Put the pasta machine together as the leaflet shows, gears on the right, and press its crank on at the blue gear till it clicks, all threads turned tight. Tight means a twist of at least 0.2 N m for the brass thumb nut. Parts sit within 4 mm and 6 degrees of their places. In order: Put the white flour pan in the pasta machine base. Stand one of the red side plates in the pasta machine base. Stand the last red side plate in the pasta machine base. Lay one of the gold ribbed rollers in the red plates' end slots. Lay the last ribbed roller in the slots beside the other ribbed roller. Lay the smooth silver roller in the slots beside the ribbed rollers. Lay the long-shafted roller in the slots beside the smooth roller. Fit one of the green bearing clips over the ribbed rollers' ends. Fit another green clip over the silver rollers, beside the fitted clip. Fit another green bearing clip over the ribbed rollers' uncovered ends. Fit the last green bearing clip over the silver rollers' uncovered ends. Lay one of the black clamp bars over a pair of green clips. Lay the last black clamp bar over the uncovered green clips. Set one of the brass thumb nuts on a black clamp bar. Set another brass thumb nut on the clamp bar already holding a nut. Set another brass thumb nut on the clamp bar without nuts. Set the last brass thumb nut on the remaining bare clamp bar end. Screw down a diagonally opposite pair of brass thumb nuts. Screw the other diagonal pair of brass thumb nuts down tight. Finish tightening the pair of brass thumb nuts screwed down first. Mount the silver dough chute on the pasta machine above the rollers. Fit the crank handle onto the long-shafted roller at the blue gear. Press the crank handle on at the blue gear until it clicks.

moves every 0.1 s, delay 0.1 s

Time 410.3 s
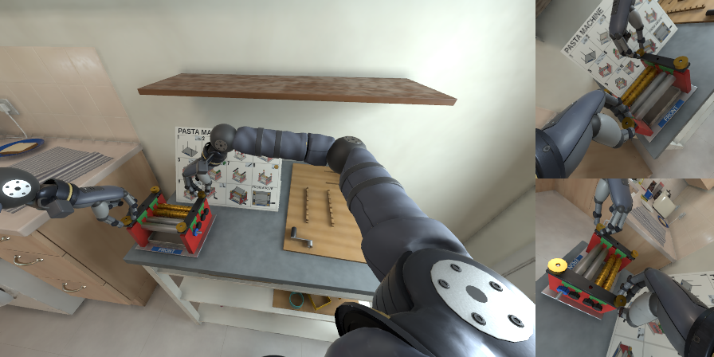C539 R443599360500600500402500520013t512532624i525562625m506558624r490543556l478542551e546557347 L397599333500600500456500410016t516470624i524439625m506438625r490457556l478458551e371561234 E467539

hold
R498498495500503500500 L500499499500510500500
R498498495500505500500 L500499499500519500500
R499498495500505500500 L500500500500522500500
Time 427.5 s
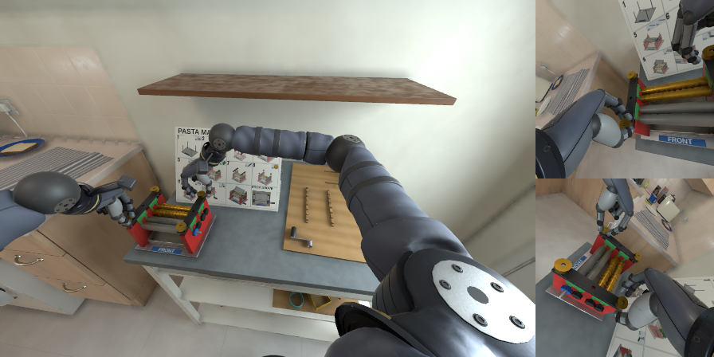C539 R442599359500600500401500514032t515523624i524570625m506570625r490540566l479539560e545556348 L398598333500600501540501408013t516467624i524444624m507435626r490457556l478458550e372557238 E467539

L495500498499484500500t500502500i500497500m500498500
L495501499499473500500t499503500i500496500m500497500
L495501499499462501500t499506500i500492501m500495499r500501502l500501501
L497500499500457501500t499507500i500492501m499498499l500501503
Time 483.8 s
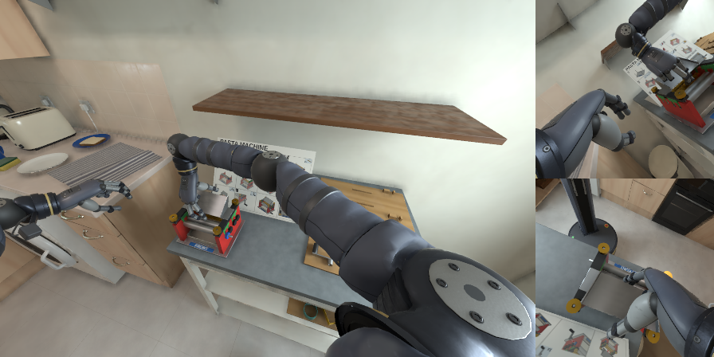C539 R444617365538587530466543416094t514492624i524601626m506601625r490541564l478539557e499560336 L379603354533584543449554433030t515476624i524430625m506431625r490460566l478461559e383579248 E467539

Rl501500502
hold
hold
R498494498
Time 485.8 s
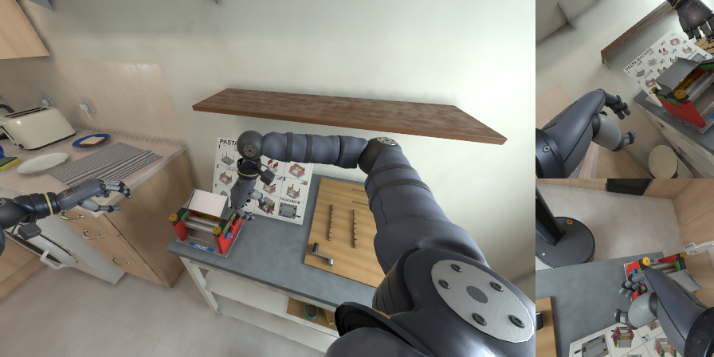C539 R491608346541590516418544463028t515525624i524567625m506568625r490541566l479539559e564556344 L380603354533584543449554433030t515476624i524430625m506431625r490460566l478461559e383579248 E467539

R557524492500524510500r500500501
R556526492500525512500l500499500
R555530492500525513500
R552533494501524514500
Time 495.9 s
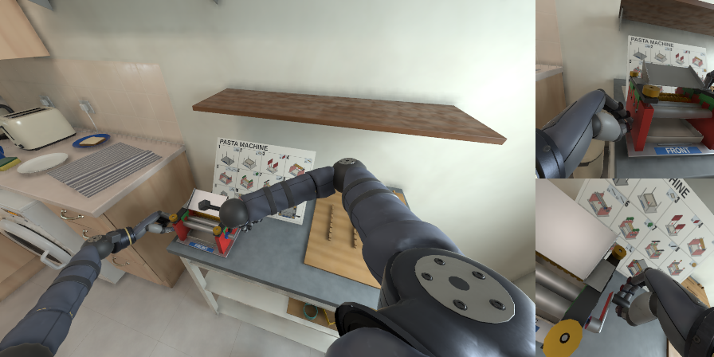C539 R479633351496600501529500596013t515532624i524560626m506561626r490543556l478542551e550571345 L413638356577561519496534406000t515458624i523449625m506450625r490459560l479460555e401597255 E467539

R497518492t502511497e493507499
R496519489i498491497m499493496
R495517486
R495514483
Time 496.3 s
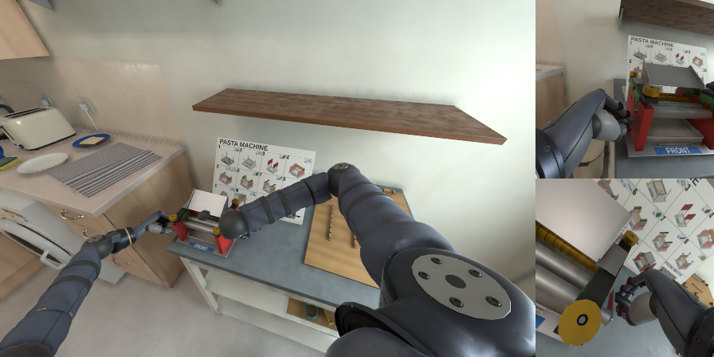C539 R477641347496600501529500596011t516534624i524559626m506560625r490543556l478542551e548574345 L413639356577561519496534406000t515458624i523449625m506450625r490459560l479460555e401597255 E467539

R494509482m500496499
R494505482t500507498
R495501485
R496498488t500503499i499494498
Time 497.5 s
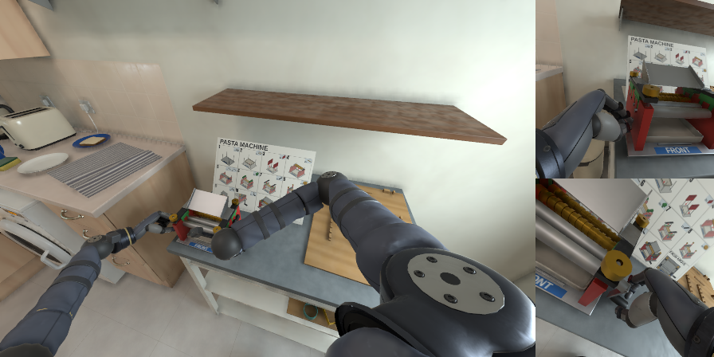C539 R475644338496600501529500596027t516527624i524569626m506568625r490541558l478541552e541580343 L413639356577561519496534406000t515458624i523449625m506450625r490459560l479460555e401598255 E467539

Ri500500499m500501500l500500504
Rr500500504l500500502
R500499500m500499500r500500502l500500502
R501493500r500500502
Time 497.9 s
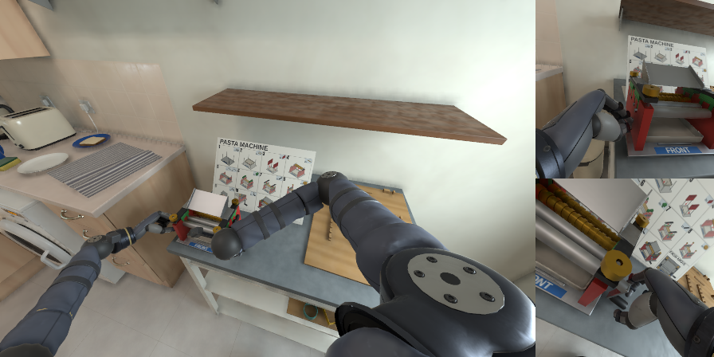C539 R475644338496600501529500596032t515524625i524570625m506571625r490541564l478540557e541580343 L413639356577561519496534406000t515458624i523449625m506450625r490459560l479460555e401598255 E467539

R502487499t500505500i500497501m500496500l501499503
R504483499499500500500t500506500m500495500r500500501e505488504
R505482499497501502500t499506500i500495500m500495500
R504486501493503506500t499505500i500493500m500495500
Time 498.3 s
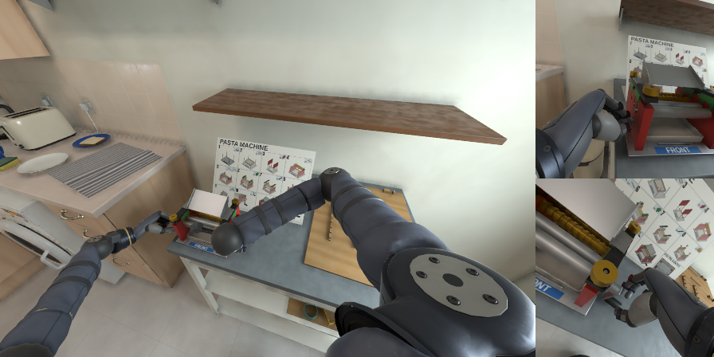C539 R476639338496600500529501596024t516528625i524568626m506566625r490540566l479539560e543577344 L413639356577561519496534406000t515458624i523449625m506450625r490459560l479460555e401598255 E467539

R505491502490506509500t500505500i500494500m500495500
R505494503488508512500t500505500i500494500m500495500
R505495502488509514500t500505500i500493500m500495500
R504496501490510515500t500505500i500493500m500495500
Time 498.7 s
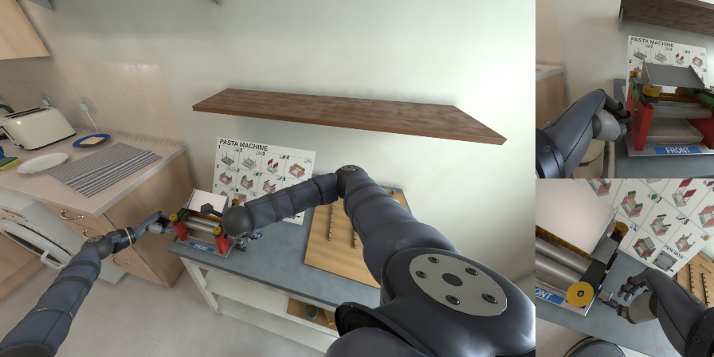C539 R477635338480597486537521591011t515535625i524560626m506560625r490540566l479539560e552575344 L413639356577561519496534406000t515458624i523449625m506450625r490459560l479460555e401598255 E467539

R503497500492510517500t500505500i500493500m500495500
R502499498495509518500t500506500i500494500m500495500
R501501498497509519500m500495500
R500502497500509519500t500504498i499496498m500498499
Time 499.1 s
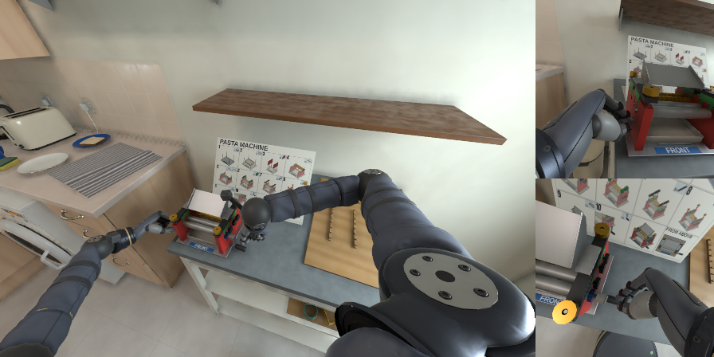C539 R477634338454587481541540582000t515541625i524552626m506554626r490540566l479539560e566576341 L413639356577561519496534406000t515458624i523449625m506450625r490459560l479460555e401598255 E467539

R499503497503509518500t501507497i499496498m500497498r500500498l500500498
R498502496506510515500t501507498i499498499m500498499r500500497l500500497e513508492
R498499495508511512500t501506499r500500497e504509495
R498496495508509508500r500500497l501501498e498510497
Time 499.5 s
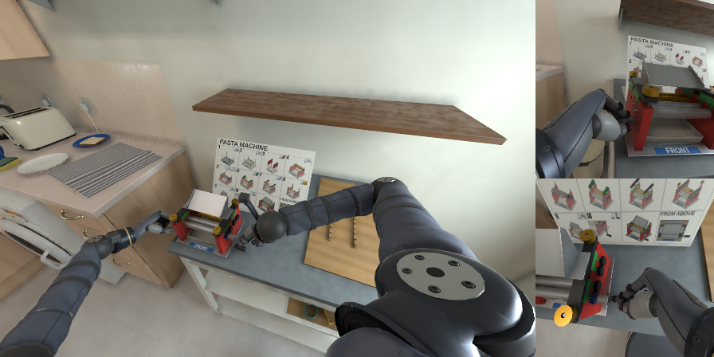C539 R476634337432573494542545578000t514541625i523548625m506552625r490540564l479539558e575579336 L413639356577561519496534406000t515458624i523449625m506450625r490459560l479460555e401598255 E467539

R498496496506506504500t501505499m500499500r500501498l500501498e496512497
R499497498503503501500i500501500r500501499l500501499
Rt501504498i501501500r500500501
Rl500500501
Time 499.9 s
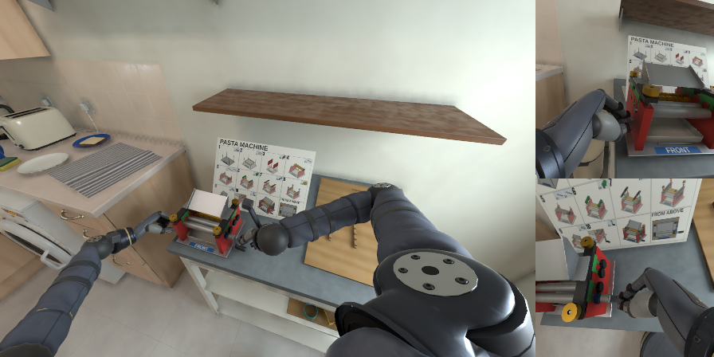C539 R475632336428569505546542578000t514541625i523548625m506552625r490541561l479540556e574583335 L413639356577561519496534406000t515458624i523449625m506450625r490459560l479460555e401598255 E467539

hold
Rt501505499
Rt501505499m500499499
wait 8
Ri500502500
hold
hold
hold
hold
Ri501501500r500500499
hold
hold
Rt500504499i500502500
Rr500500501
hold
Rt501504498
hold
Ri501501500
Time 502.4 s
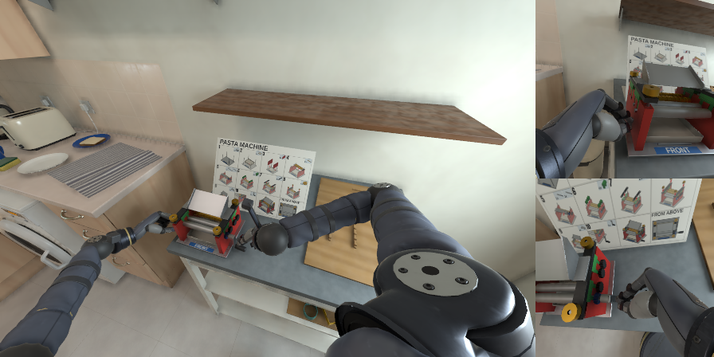C539 R475632336428570505546542578000t514541625i523548625m506552625r490541563l478540557e574583335 L413639356577561519496534406000t515458624i523449625m506450625r490459560l479460555e401598255 E467539

Rt501505499r500500499l501500499
R499500500
R497500501r500501498 L501500500
R494500502t500504499i500502500r500501499e496507499 L502500499
R493500502r500500501e495510498
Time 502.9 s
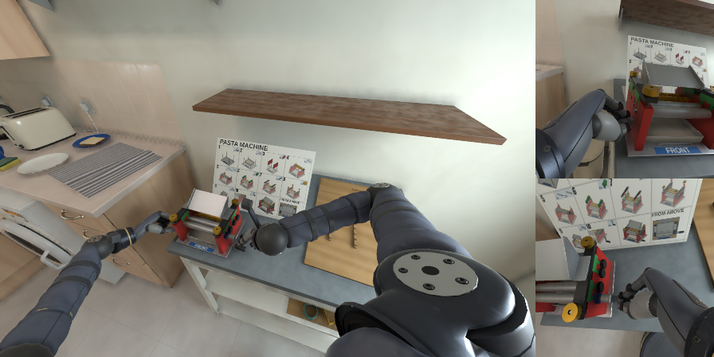C539 R474632336428570505546542578000t514541625i524548625m506552625r490541561l479540556e573584335 L413639356577561519496534406000t515458624i523449625m506450625r490459560l479460555e401598255 E467539

R494500501l500500501e496509498
R494499501e496508498
R494500502e495508498 L503500499
R493499502t501505498e494508498 L504500499
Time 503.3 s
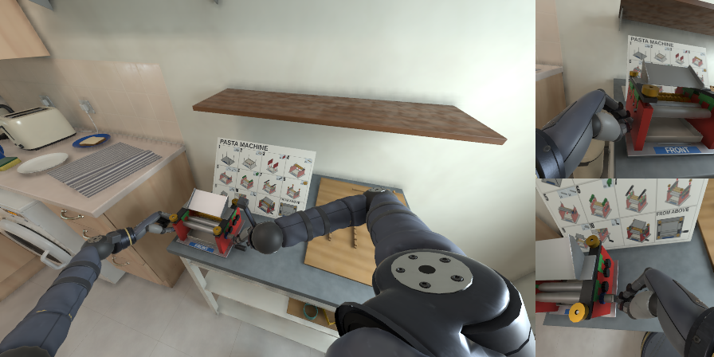C539 R472632337428570505546542578000t514541625i523548625m506552625r491541562l479540556e571587334 L413639356577561519496534406000t515458624i523449625m506450625r490459560l479460555e401598255 E467539

R490499502t501505498e493509499 L505500499
R487499503e491509499 L507500499
R486499503r499500499l500500499e491510498 L508500499
R485499503i502504501e491510498 L508501498
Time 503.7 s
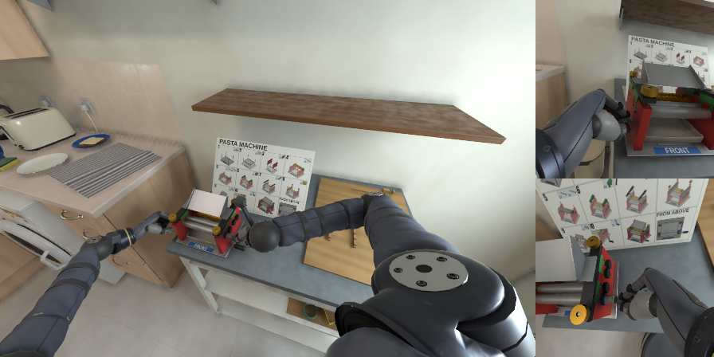C539 R471632338429571505547542578000t513540624i522546624m506551625r490541562l479540556e569591333 L412638356577561520497534406000t515458624i523449625m506450625r490459560l479460555e399599253 E467539

R484499502r500500499e491509499
Re491507500
R485499502t501506498r500501499
R489499500i503506501l500500499 L506501500
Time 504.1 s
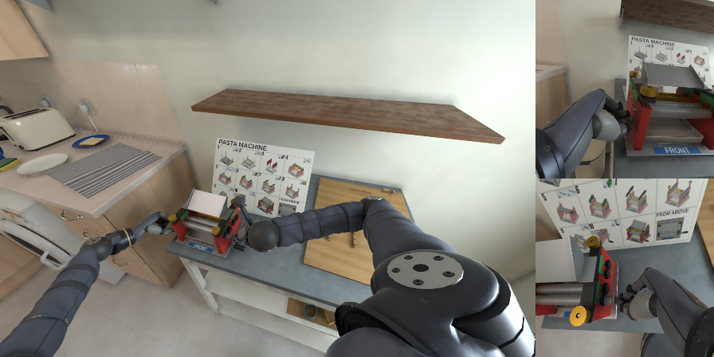C539 R470632338430571505548542577000t512540624i522545624m506551625r490541561l478540556e569593332 L412638355576561520498534406000t515458624i523449625m506450625r490459560l479460555e398599253 E467539

R494499499t501505498i503506501 L503501500
R499499498i503505501 L501500501
R504499497 L499500501
R508499497 L499500501i500503499
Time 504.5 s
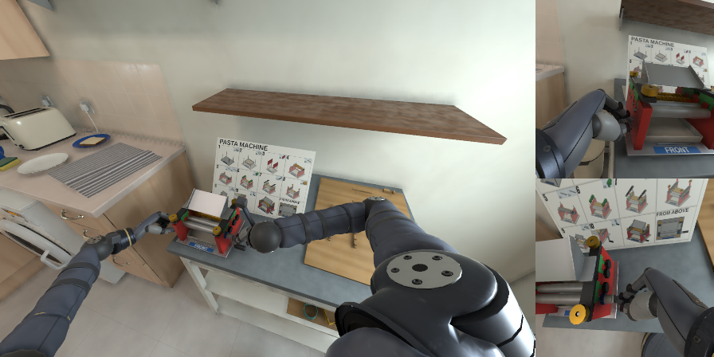C539 R472632337429570505547542578000t513541624i524547625m506551625r490542561l478540555e571592331 L413639356577561519496534406000t515458624i523449625m506450625r490459560l479460555e400598254 E467539

R509500497
R507500497i501503500
R505500498t500504499
Ri500503500 L500500500
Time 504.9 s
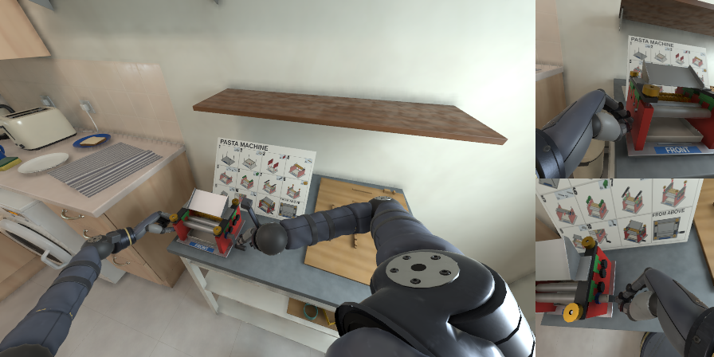C539 R475632336428569505546542578000t513541624i524547625m506552625r490542561l478540555e575591330 L413639356577561519496534406000t515458624i524450625m506450625r490459560l479460555e401598255 E467539

Ri500503500
hold
Ri501502500
Ri501502500
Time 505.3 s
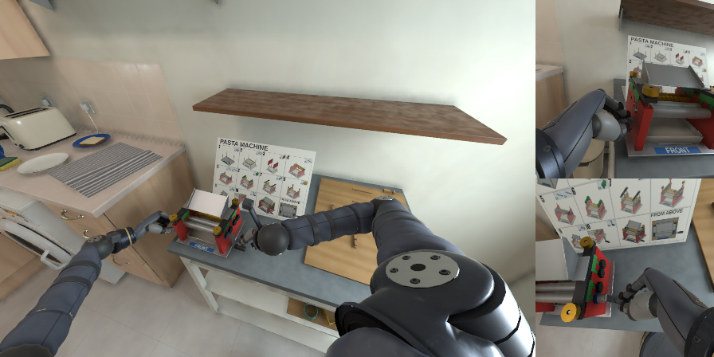C539 R475632336428570505546542578000t513541624i523548625m506552625r490542561l478540555e576591330 L413639356577561519496534406000t515458624i524450625m506450625r490459560l479460555e401598255 E467539

Rt500505499
R500500501t500504499i501503500 L498499500t500497499m500501499
R503500506498499497500t500496500i502510502m500506501r500499501l501500501 L494496499500500502500t500505500i501494501m501493501r499500502l500500501
R506500512497498494500t500483501i502521502m500516501r500498503l500500502 L488491497500500505500t500517501i501483501m501481501r500501504l500500503
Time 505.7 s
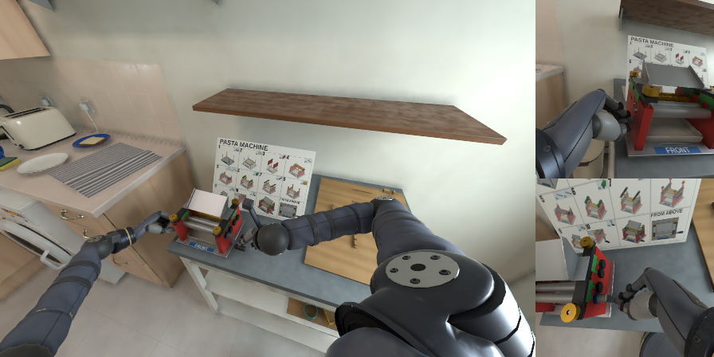C539 R475632336428570505546542578000t513541624i524547625m506552625r490542561l478540555e576591330 L412639356577561519496534406000t515458624i524450625m506450625r490459560l479460555e401598255 E467539

R509498517496498491500t500475500i501528500m500521500r500499505 L479485494500500509500t500524501i501475501m500477501r500501505l500500503
R511494520496498488500i500520500m500518500l500500502 L472480493501499512500t500519500i500481500m500481500r500501503l500500503e475488483
R514489518497498486500t501489500i499512499r500500502 L470478493501498513500i499490499r500500502
R517484514498499486500t501497500r500500501l500500502 L472479493500498513500
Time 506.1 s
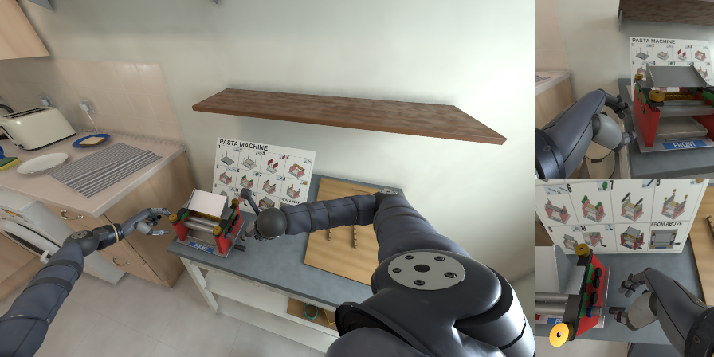C539 R479632343438578499549540577039t513519624i525573626m506573625r490540565l478540557e576586332 L404633354569570519492534406038t515480625i525426626m507427626r490460565l478460558e393595250 E467539

R518483506501501489500 L478483495500498510500l500501501
R519484498503502491500l501500501e501489504 L486489497501499507500
R520485489506502494500t501500500l501499501e504490502 L494495498
R519485484508502497500t501501500i499499500 L498499499500500501500
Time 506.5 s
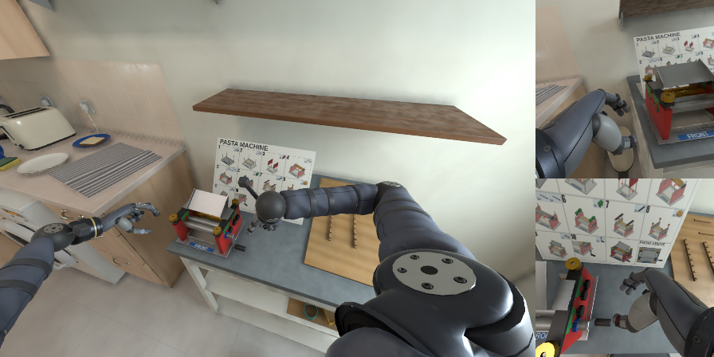C539 R488625346452588499556531577046t514516624i524577626m506577626r490540566l478540559e576581335 L394626352557579522490533406045t515483624i524424625m507423626r490460566l478461560e386590245 E467539

R515488486507502498500
R510492490505502499500 Ll501500500
R505496495
hold
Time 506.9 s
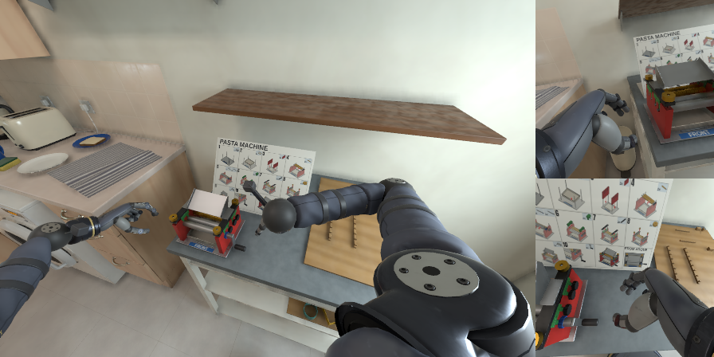C539 R494620341455589510559521578045t514517624i523577626m506577626r490540566l479539560e578579335 L393626352556580522489533406045t515483624i524424625m507423626r490460566l478461560e386590245 E467539

hold
hold
hold
hold
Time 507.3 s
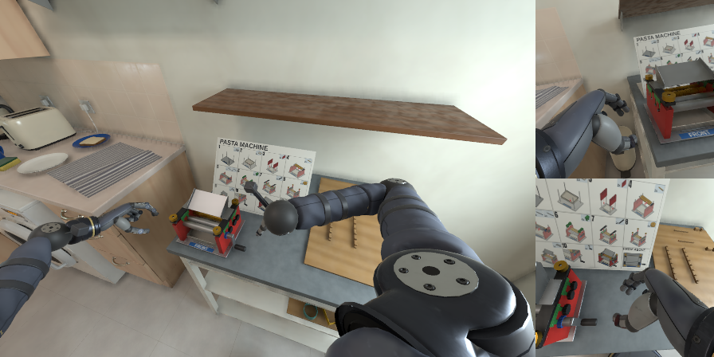C539 R495619340455589510559521578045t514517624i523577626m506577626r490540566l479539560e578579334 L393626352556580522489533406045t515483624i524424625m507423626r490460566l479461560e386590245 E467539

hold
hold
hold
hold
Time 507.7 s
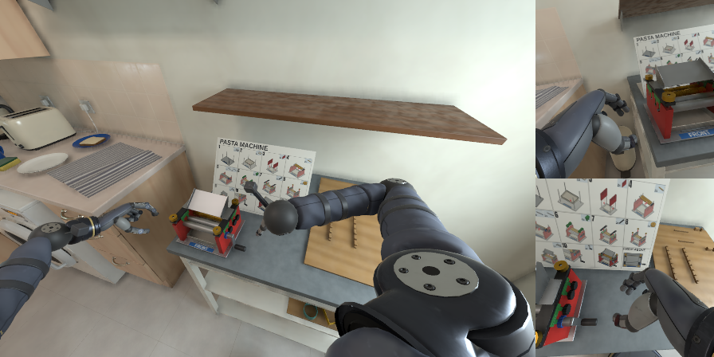C539 R495619340455589510559521578045t514517624i523577626m506577626r490540566l479539560e578579334 L393626352556580522489533406045t515483624i524424625m507423626r490460566l479461560e386590245 E467539

done
